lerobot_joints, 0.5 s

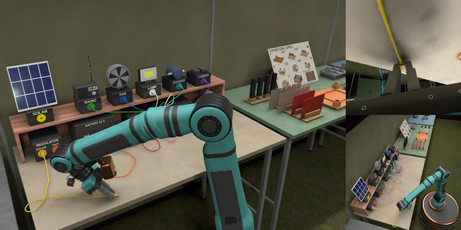R joints -62 7 110 -11 101 165, 330 413 19, -13 -63 -76, 98 -20 -1, 12. Base. Camera -638 446 819, 86 -25 -45, -28 -96 -1
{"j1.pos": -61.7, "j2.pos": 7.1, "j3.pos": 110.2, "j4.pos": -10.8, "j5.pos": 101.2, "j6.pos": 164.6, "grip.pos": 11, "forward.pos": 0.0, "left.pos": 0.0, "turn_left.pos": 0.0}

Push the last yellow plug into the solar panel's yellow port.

{"j1.pos": -62.1, "j2.pos": 5.6, "j3.pos": 104.4, "j4.pos": -14.9, "j5.pos": 103.6, "j6.pos": 156.1, "grip.pos": 0, "forward.pos": 0.1, "left.pos": 0.0, "turn_left.pos": 0.0}
